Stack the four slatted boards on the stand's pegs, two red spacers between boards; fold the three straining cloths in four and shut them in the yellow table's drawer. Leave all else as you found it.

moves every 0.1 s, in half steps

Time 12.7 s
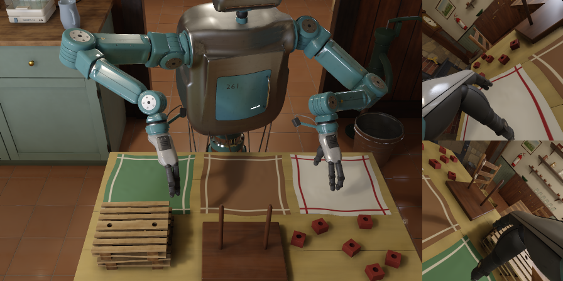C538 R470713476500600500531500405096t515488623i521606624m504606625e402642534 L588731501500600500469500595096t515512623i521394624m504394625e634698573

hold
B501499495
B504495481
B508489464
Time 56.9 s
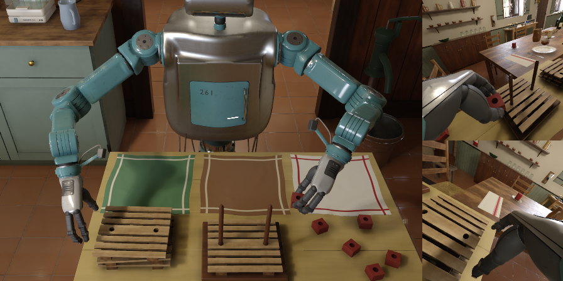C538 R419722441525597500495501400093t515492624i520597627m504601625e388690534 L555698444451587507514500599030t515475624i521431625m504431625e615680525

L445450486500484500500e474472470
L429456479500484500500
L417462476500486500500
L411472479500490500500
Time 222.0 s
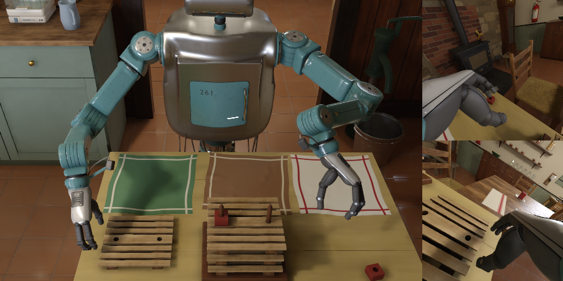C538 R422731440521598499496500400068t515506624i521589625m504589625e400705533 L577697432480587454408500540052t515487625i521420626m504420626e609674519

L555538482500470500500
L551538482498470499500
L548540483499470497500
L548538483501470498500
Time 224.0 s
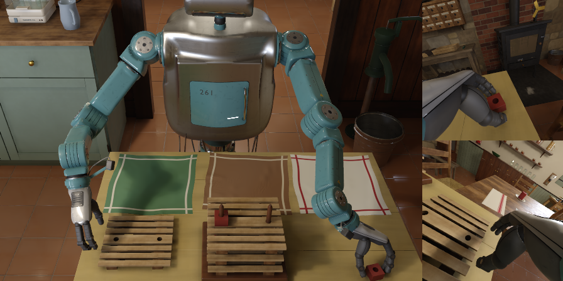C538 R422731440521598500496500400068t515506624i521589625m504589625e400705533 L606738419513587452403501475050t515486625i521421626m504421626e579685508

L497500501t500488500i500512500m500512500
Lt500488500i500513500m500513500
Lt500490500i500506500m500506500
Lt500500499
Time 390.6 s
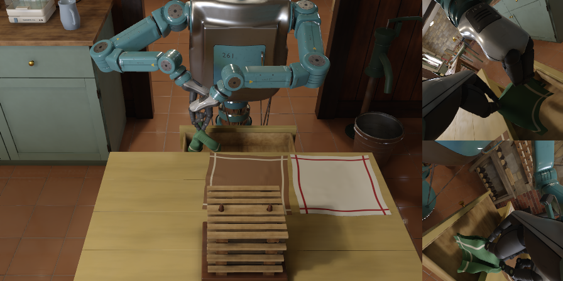C538 R488726570501595468600500501000t515539623i516555623m507545563e400688611 L488726552500599488600500502000t516461623i517447624m507455563e583678571

R477548499 L478546502
R475542498 L474542500
R477538499 L477538499
R483534499 L485534500
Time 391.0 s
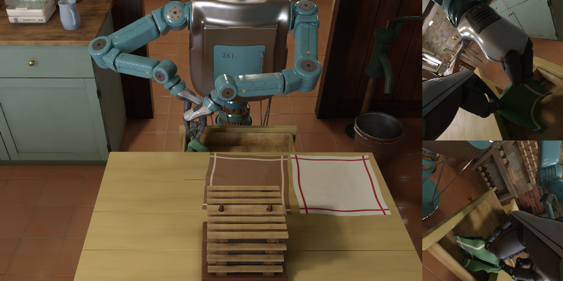C538 R483735570501595468600500501000t515539623i516555623m507545563e397687617 L483735552500599488600500501000t516461623i517447624m507455563e577683573

R497530501 L497530501
R513526501 L512526498
R523522501 L522524498
R526520500501500503500 L528520501499500502500e530506500
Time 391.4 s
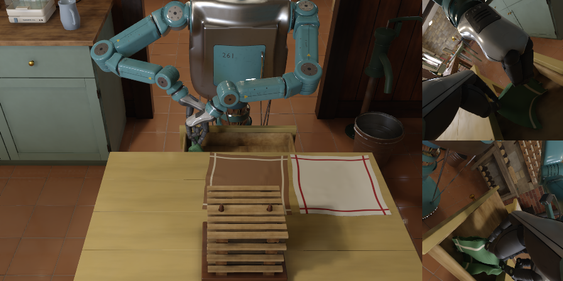C538 R485740570501595468600500501000t515539623i516555623m507545563e398691617 L486740552500599488600500502000t516461623i517447624m507455563e579687574

R528518501500500506500 L528518501498500506500
R530516501499500508500 L529516499500500506500
R530516501500500506500 L530518501501500507500
R528518501500500506500 L530520501501500507500
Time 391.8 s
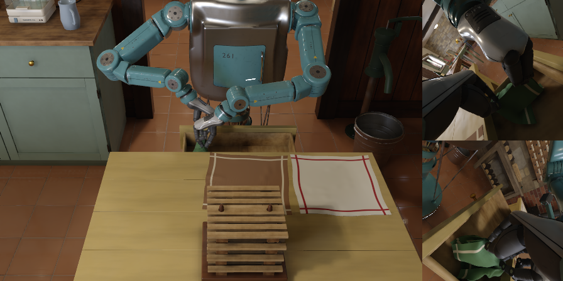C538 R491744570496594467600505501000t515539623i517555623m507545563e404698612 L492744552496599488600505502000t516461623i517447624m507455563e586689575

R528522501499500508500 L528522501500500506500
R526522500499500508500 L526524500499500508500
R526524500501500507500 L526524500501500509500
R526524500501500507500 L526524500501500507500
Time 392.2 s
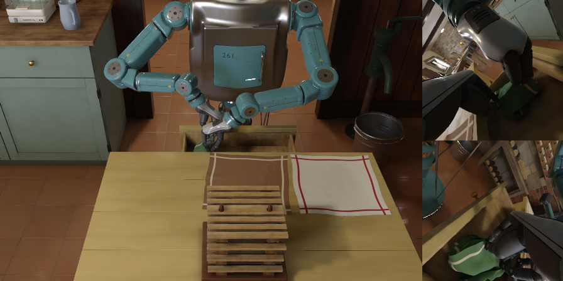C538 R497749570491594468599510501000t515539623i517554623m507545563e411704608 L497749552490599488599510502000t516461623i517447624m507455563e594694577

R526524500499500508500 L526524500500500506500
R527524503499500508500 L525526502499500508500
R527526503499500508500 L526526500501500509500
R526524500501500509500 L528526501501500509500
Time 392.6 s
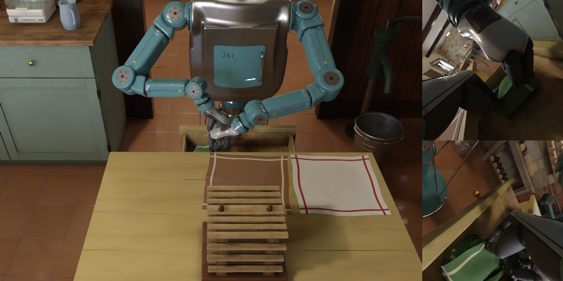C538 R503755571484593467598517501000t515539623i517554623m507545563e418710605 L503755552483598488598517502000t516461623i517447624m507455563e600698581

R526524500501500509500 L528524501501500509500
R528526501499500508500 L526526500501500509500
R527526503499500508500 L526526500499500508500
R526524500501500509500 L526524500499500508500
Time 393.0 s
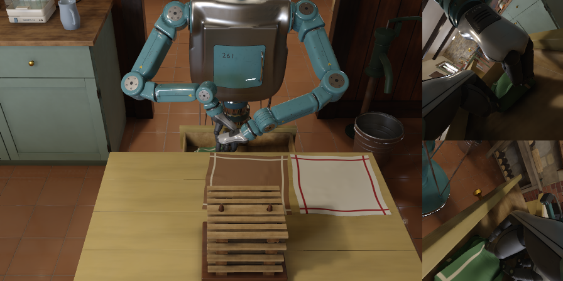C538 R509761571478592467597524501000t515539623i517554623m507545563e426714602 L509760552477596487597524501000t516461623i517447624m507455563e606701585

R526522500501500509500 L526522500501500509500
R526520500499500508500 L526522500501500509500
R525518502499500508500 L525520502499500508500
R525516502500498506500 L526518500499500508500
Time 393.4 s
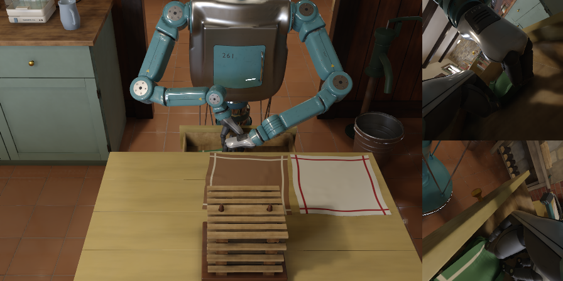C538 R514765571472590467595530501000t515539623i517554623m507545563e435718600 L514765552471595487595530501000t516461623i517447624m507455563e611705589

R526514500500498506500 L526514500500500506500
R523514501500500506500 L523514501500500506500
R517510501500500504500 L517510501
R511506500501500503500 L511506500501500503500
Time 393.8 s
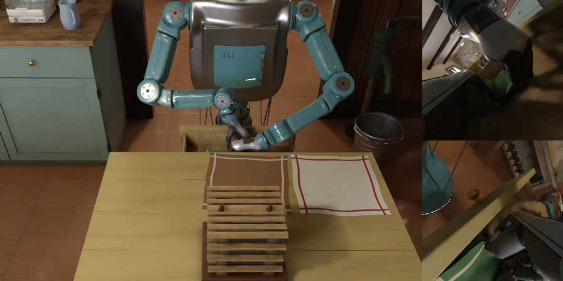C538 R518767571469589467594534501000t515539623i517554623m507545563e441719599 L519767552467593487594533501000t516461623i517447624m507455563e614708593

L504502500
hold
R500500500
hold
L500500500
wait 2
L500502500
Le500496496
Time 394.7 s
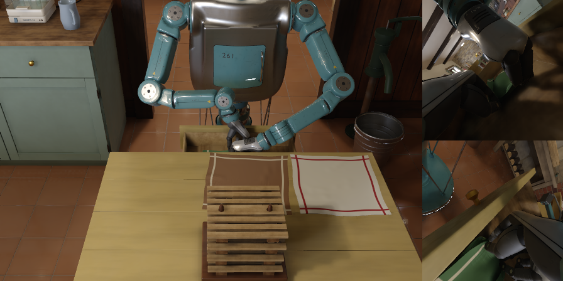C538 R519767571468589467594534502000t515539623i517554623m507545563e442720598 L519768552467593487594534501000t516461623i517447624m507455563e614709594

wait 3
Lt501487495i502513495
Lt501488496i502512496
Rt502512496i502490496 L500498500t500489496i501510496m500500501
R502498501t501505499i501496499m500500503 Lt500495498i500503498m500501505
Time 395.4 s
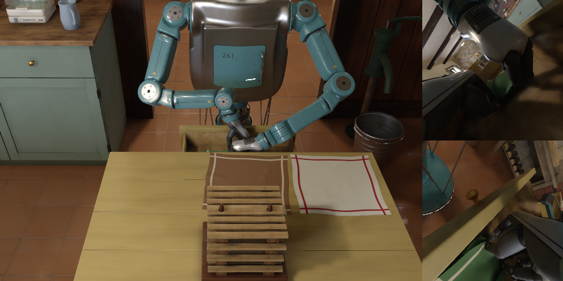C538 R519767571468589467594534502000t515539623i517554623m507545563e442720598 L519767552467593487594534501000t516462624i517447624m507455563e614708593

R502496501t500495501i499506502m500497507 L502496501t500504500i499493500m500501510
R503494499t500492501i499508502m500499506 L502496501t500508501i499490501m500500507
R504494500t500488501i498511501 L503496499t499509502i498490502m500500503
R504494500t500492501m500500502 L503494499t499508501i499492501m500500502
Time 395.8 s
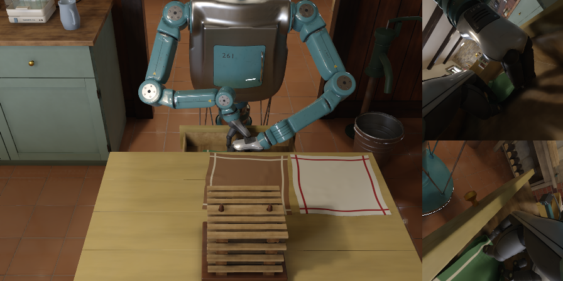C538 R519766571468589467594534502009t515530624i515564625m507544570e443719598 L520767552467593487594534502007t515469625i515437625m507456571e615707593

R504492500m500500502 L504492500t500506500i500495500m500500503
R506490500t500497500i500503500m500500502 L504492502t500505500i500496500
R506490500t500497500i500503500m500500502 L504490500t500503500
R504488500t500497500m499500502 L506486500t500502500i500497500
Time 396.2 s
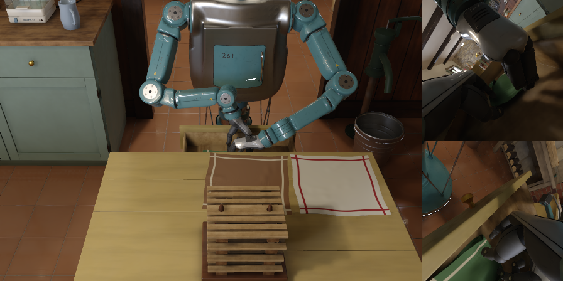C538 R521764571468589467594534502015t515526624i515568625m507543572e444719597 L521765553467593487594534502015t515474625i515433625m507456574e616706593

R501478498500500494500m499500502 L509476499500500494500i500498500
R498464499500500485500m500500502 L511464500500500485500
R494454498500498478500 L513452501500502478500
R492444494500500474500 L517444501500500474500e510434465
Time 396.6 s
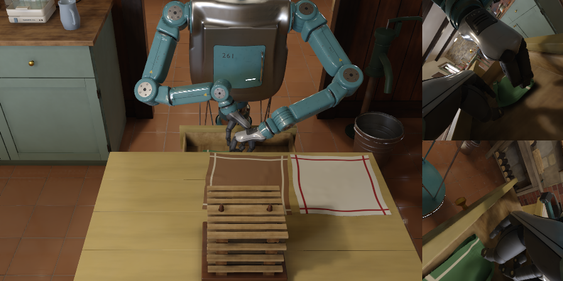C538 R521756570480592467597522502016t515525624i515569625m506543574e439718597 L524756553478597487597522501016t515475624i515431625m507456574e619698589

R490440492502504475500 L520440499502498475500
R489442489502508479500 L520440498504494480500
R488442482504514480500e471480497 L520440493504488484500
R487440475506520481500 L522440489505482487500
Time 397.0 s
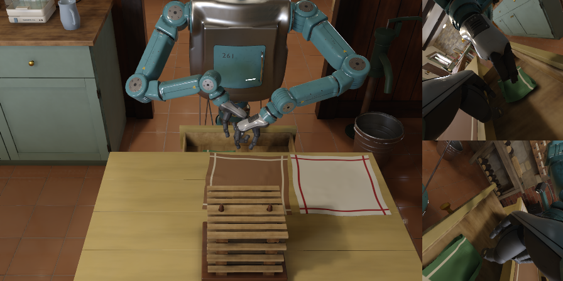C538 R518743567493595470600506494016t515525624i515569625m507543574e432714598 L529743552493599488599508508016t515475624i515431625m507456574e621687584

R483438467508524482500 L521438485506476490500
R481438462509528482500 L523438481508470492500
R484446465511526485500 L521446481506470496500
R489460474509520489500 L514460486505478498500
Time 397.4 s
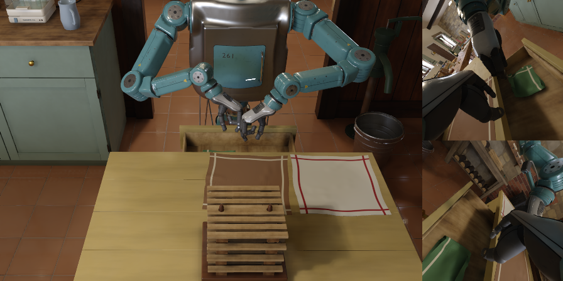C538 R515731560500597478597494476016t515525624i515569625m507543574e428711596 L534731548500600492596503529016t515475624i515431625m507456574e624679584

R492476484507514494500 L509476493503488499500
R495490491 L503490497
L501498498500498500500
hold
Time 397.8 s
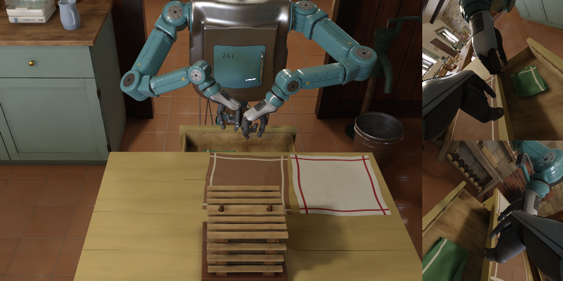C538 R514728559501598480596494471016t515525624i515569625m507543574e428710596 L534728547500600493595502532016t515475624i515431625m507456574e624678584

hold
R498498490501508498500 L505498493500494500500
R491494479503516497500 L511496483502488501500
R485492468504524495500 L519494471502480501500
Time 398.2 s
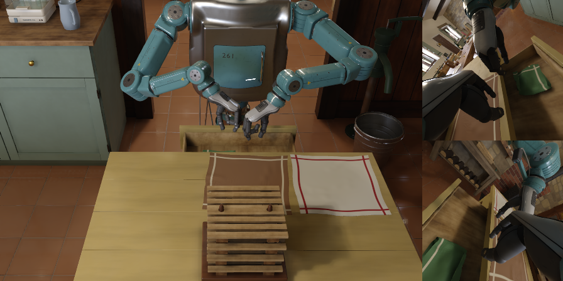C538 R513728556501598481593493463016t515525624i515569625m507543574e428710596 L536728545500600494592502539016t515475624i515431625m507456574e625677584

R481490457506530496500 L524492462501474503500e507490503
R480492453506532496500 L523490460501470503500
R483492452507534494500 L523490460502470501500
R485494453507534494500 L521494459502472501500
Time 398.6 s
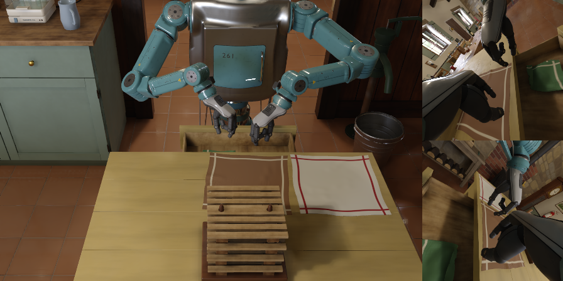C538 R509726546501599486581491441016t515525624i515569625m507543574e429709595 L541726536500600495582502558016t515475624i515431625m507456574e626676584

R485494453506534496500 L521494459501472503500
R487496453505534498500 L518496462501470503500
R490496455503532497500 L518498462500470500500
R490498455503532497500 L516498461500472500500
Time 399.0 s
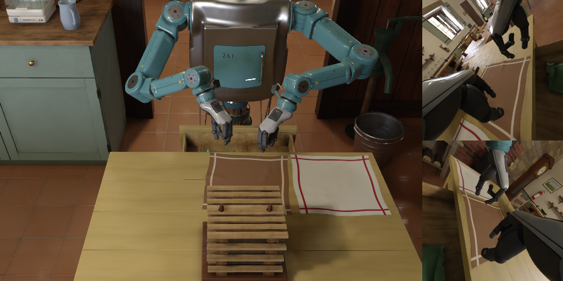C538 R507725536500600490563492423016t515525624i515569625m507543574e433709592 L545725528500600496567503574016t515475624i515431625m507456574e625676584

R493500454505534498500 L514500460502472501500
R494502452505536498500 L515502459502470501500
R495502450505536498500 L513502458502468501500
R495504448504536500500 L511504457502468501500
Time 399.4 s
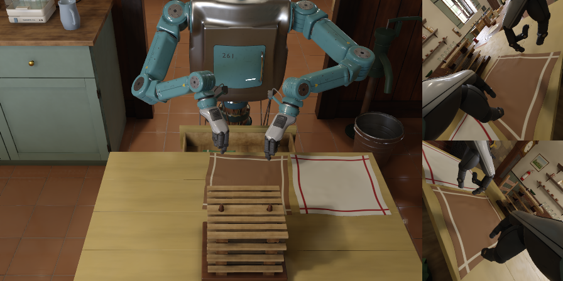C538 R505725525500600495540496409016t515525624i515569625m507543574e440709588 L548725519500600498548502588016t515475624i515431625m507456574e622677582

R497506449504536500500 L511506457500468500500
R496506451504534500500 L511506457500468500500e476496486
R495508455504532500500 L510508461503470499500
R498508458503530499500 L510508465503474499500
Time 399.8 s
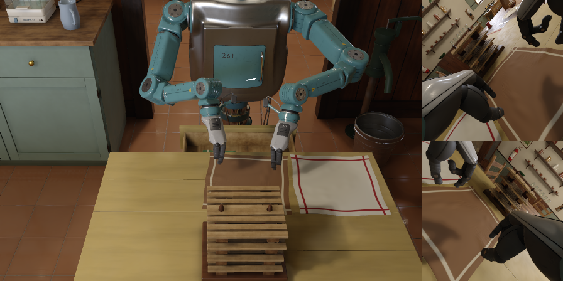C538 R504727515500600500516500401016t515525624i515569625m507543574e448707584 L551727510500600500527500596016t515475624i515431625m507456574e616676578

R500510463503528499500 L509510469500476500500
R500512470500524500500 L506512474500480500500
R499516476499520502500 L504516480498484499500
R499520480499516502500 L502520484498486499500
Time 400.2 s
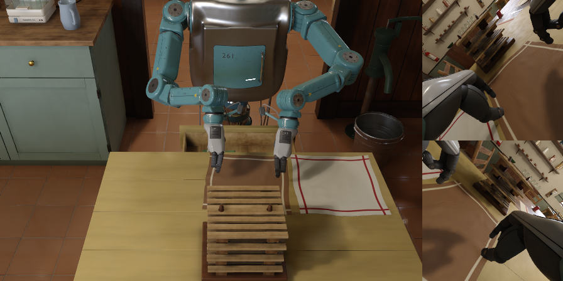C538 R504730509500600501500501400016t515525624i515569625m507543574e454705581 L552730505500600500514500599016t515475624i515431625m507456574e611678577

R502522486498512499500 L503524486500488500500
R499520491498508499500 L501520492500492500500
R500514496500506500500 L500514496
R501508498
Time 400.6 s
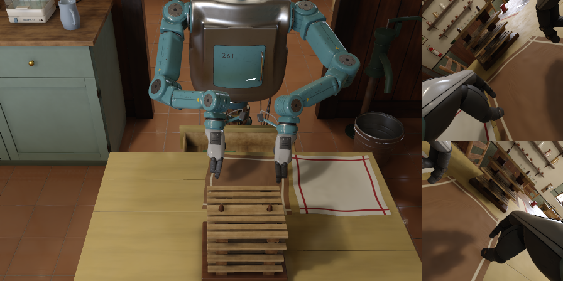C538 R504734507500600500492500400016t515525624i515569625m507543574e456706582 L552734503500600500508500600016t515475624i515431625m507456574e609680576

L500502500
hold
hold
R500502500 L500504500
R500506500 L499508502
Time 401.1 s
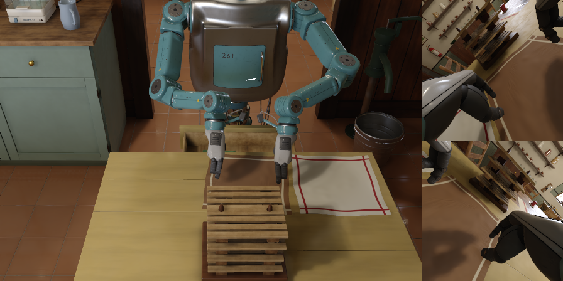C538 R504734507500600500492500400016t515525624i515569625m507543574e457706582 L552735503500600500508500600016t515475624i515431625m507456574e609680576

R499512502 L499512502
R499514502 L499512502
R499514502 L499514502
R500514500 L499514502
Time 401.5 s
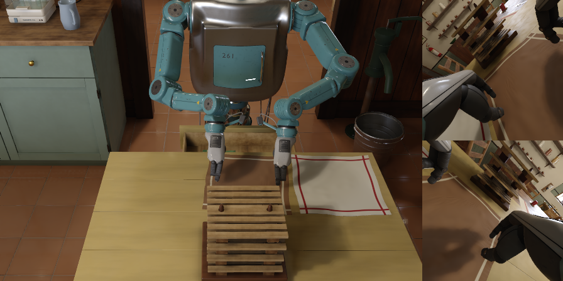C538 R504737507500600500493500400016t515525624i515569625m507543574e456707583 L552737503500600500508500600016t515475624i515431625m507456574e608682577

R500512500 L499512502
L499508502
R500502500
R500502500
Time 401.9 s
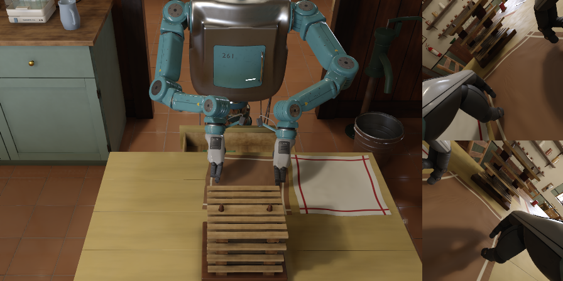C538 R504739507500600500493500400016t515525624i515569625m507543574e456708583 L552739503500600500508500600016t515475624i515431625m507456574e608683577

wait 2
L500500500
L500502500
R500502500 L500504500
R500504500 L500504500
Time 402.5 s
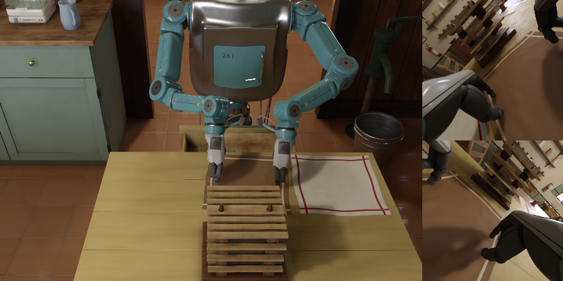C538 R504739507500600500493500400016t515525624i515569625m507543574e456708583 L552739503500600500508500600016t515475624i515431625m507456574e608683577

R500506500 L500504500
R500506500 L500504500
L500504500
R499504502
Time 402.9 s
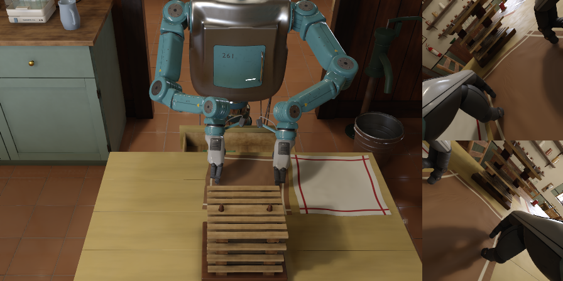C538 R504740507500600500493500400016t515525624i515569625m507543574e456708583 L552740503500600500508500600016t515475624i515431625m507456574e608683577

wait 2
R500504500t500502500i500498500 Lt500497500i499503500
Rt500504500i500496500 L500504500i500503499
Lt501489498i501510498m500500498
Ri500496500 Lt502483495i503516495m500500497
R500506500t501506499i501495499m500500499 L501506498t502482495i503516496m500500497
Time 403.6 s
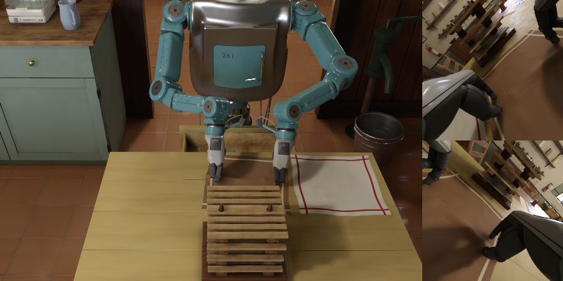C538 R504740507500600500493500400012t515528624i515566625m507543574e456709583 L552740504500600500508500600002t516465623i516441623m507456572e608683577

Rt501513497i502488497m500500497 Lm500500497
R500500500t502518495i503483495 L500500500t499508503i498491503m499500503
Rt501515495m500500497 Lt500501501i499499501m499500502
Rt501510497i501492497m500500497 Lt500493498i500507498m500500498
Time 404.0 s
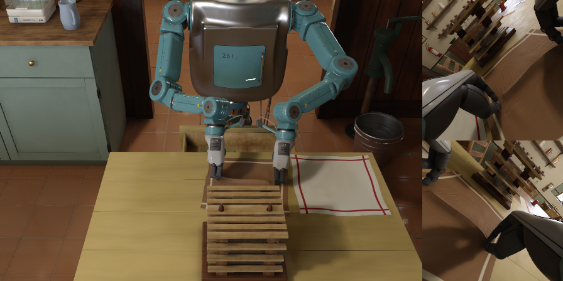C538 R504740507500600500493500400000t516539622i517554622m507543571e456709583 L552740503500600500508500600000t516462623i517443624m506456573e608683577

Ri501492497m500500497 Lt501488496i502512496m500500497
Rm500500497 Lt501489496i502510496m500500497
Rt500507498i500493498m500500497 Lt500495498i500505498m500500497
Rt500503499i500497499m500500497 Lt500499500i500501500
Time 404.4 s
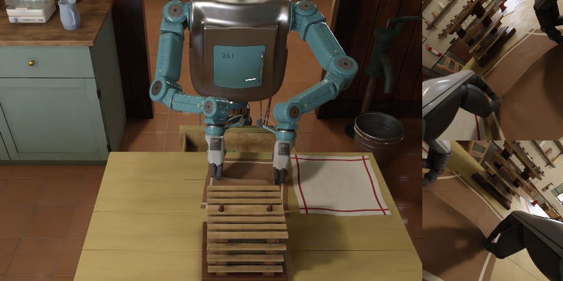C538 R504740507500600500493500400000t516540622i517555623m507544567e456709583 L552740503500600500508500600000t516458621i517448622m506456569e608684577

Rt500501500i500499500m500500497 Lt499512503i498489503m500499504
Rt500500501i500500501 Lt499512503i498488503m500500504
Rt500498501i500502501m500501499 Li498487503m500499504
Rm500501501 Lt500507501i498490502m500500502
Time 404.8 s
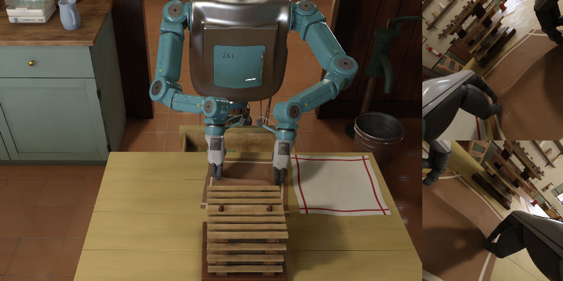C538 R504740507500600500493500400000t516539623i517556624m507544565e456708583 L552740503500600500508500600005t515467624i516440625m506455572e608683577

Rm500500503 Lt500506501i498491501
Ri499502501m500499504 Lt500503500
Rt499499501m500499504 Lt500501500i499494501m500501501
Rm499500503 Lt500500501i499495501
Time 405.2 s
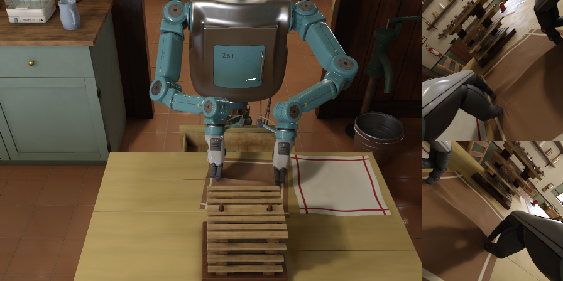C538 R504740507500600500493500400000t515538624i516558625m507543569e456709583 L552740503500600500508500600010t515471624i515435625m506456573e608683577

Rt500498500m499500503
Rt500499500 Lt500500501
Rm500500502 Lt500501500i500498501
hold
Lt500501499i500501500
Rm500500501
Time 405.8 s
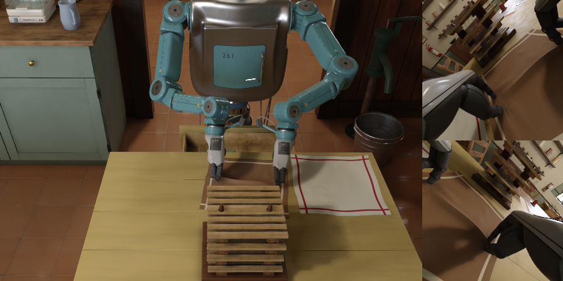C538 R504740507500600500493500400000t515536624i516558625m506543572e456709583 L552740503500600500508500600011t515471624i515433626m506456574e608683577

L502500501i500501499
L502496501t500502500i500499499
Lt500505500i500495499
L500496500i500496500
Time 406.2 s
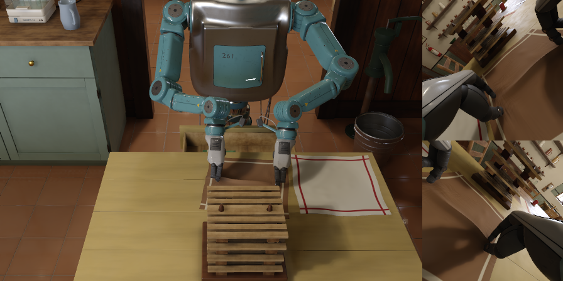C538 R504740507500600500493500400000t515536624i516558625m506543573e456709583 L552739503500600500508500600015t515474624i515431625m506456574e608683577

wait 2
Lt500501500
hold
L500502500
L500504500
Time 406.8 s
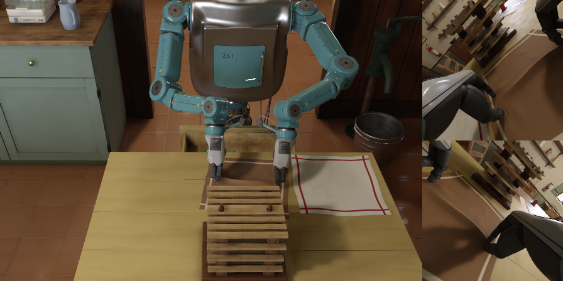C538 R504740507500600500493500400000t515536624i516558625m506543573e456709583 L552739503500600500508500600018t515476624i515430625m506456574e608683577

hold
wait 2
R500502500 L500502500
R500504500 L500504500
R500506500 L500506500
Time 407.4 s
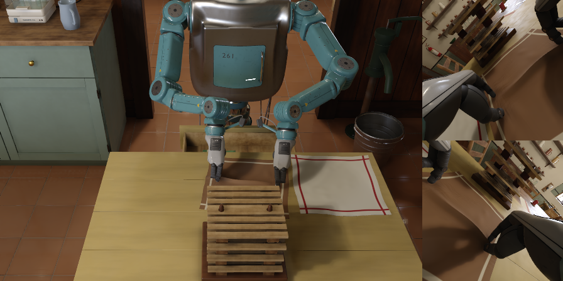C538 R504740507500600500493500400000t515536624i516558625m506543573e456709583 L552740503500600500508500600018t515476624i515430625m506456574e608683577

R500508500
L500506500
L500508500
Li500501500
L500506500
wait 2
R500506500t501504499i501496499 Lt500496500i500505500
Rt501510497i501491497m500500498
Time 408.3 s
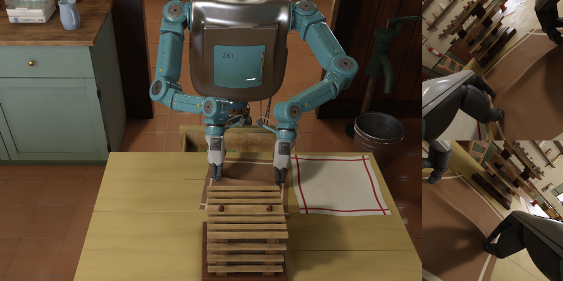C538 R504740507500600500493500400000t515536624i516558625m506543573e457709583 L552740503500600499508501600018t515476624i515431625m506456574e608684577

Rt502516494i503485494m500500497 Lt500496500i500505500
Rt502515495i503487495m500500497 Lt500496500i500506500
R498506499i502487495m500500497 Lt500496500i500506500
Rm500500497 Lt500496500i501506500
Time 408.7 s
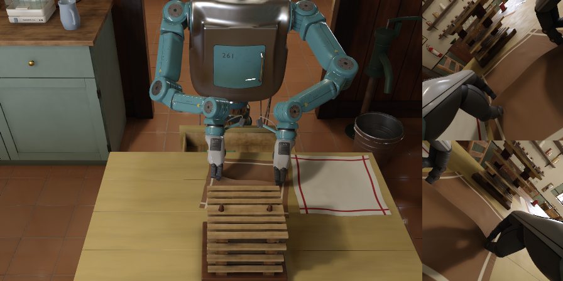C538 R504740507500600500493500400000t516540623i518554624m506543570e457709583 L552740503500600499508501600011t515472624i515435626m506456574e608684577

Rm500500497 Lt500496500i501507500
Rt502515494i503486494m500500497 Lt500496500i501507500
Rm500500497 Lt500496500i501507499
R500508500m500500497 Lt500496500i501508499
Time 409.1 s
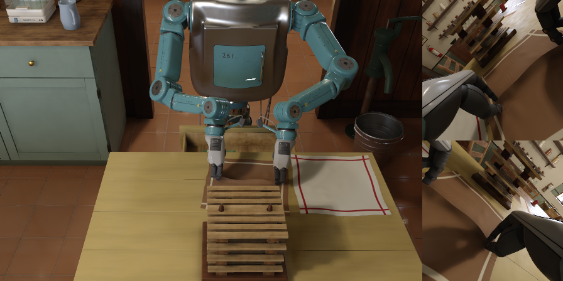C538 R504740507500600500493500400000t516540623i518554624m506544566e457709583 L552740503500600499508501600002t515466624i516443626m506456574e608684577

R500508500m500501498 Lt500496500
Rm500501498 Lt500496500i501505499
R500506500 L500506500t500495500i501505499
Rm500501499 Lt500495500
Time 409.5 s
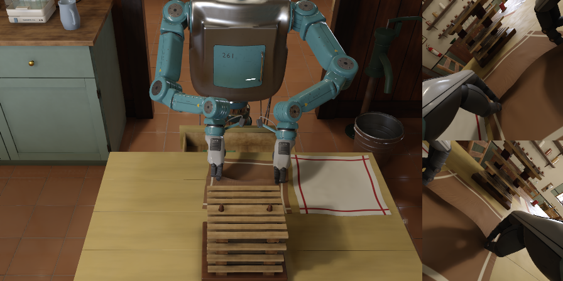C538 R504740507500600500493500400000t516540623i518554624m506545563e457709584 L552740503500600500508500600000t515463625i517448626m506456574e608683577

Lt500499500
R500508500 Lt501494498i501505498
L502506501t501486496i502512496m500500498
Lt502480493i503518493m500500497
R500506500 Lt502478492i503520491m500500497
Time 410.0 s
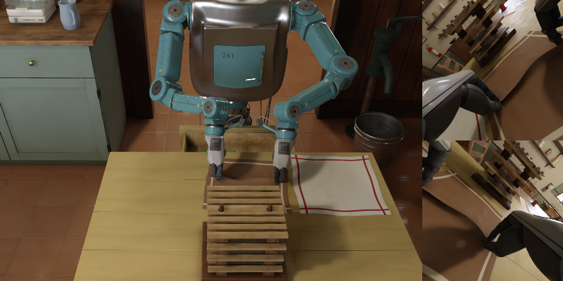C538 R504740507500600500493500400000t516540623i518554624m506545563e457709584 L552740503500600500508500600000t515463625i517449625m506456572e608683577

Li503520491m500500497
Lt502477492i504520491m500500497
Lm500500497
Lm500500497
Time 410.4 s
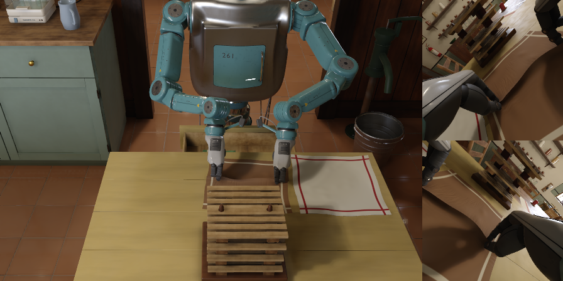C538 R504740507500600500493500400000t516540623i518554624m506545563e457709584 L552740504500600500508500600000t515462625i517449626m506456569e608683577

L501506498m500500497
Lm500500497
Lm500500497
hold
